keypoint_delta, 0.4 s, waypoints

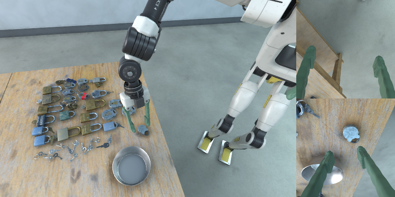R 2 570 322, 16 94 -30, 87 0 49, 50. L 487 311 254, 0 100 0, 86 0 -51, 124. Camera 655, 5 78 63, 100 -6 0

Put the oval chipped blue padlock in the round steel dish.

R498511512526501496510501532
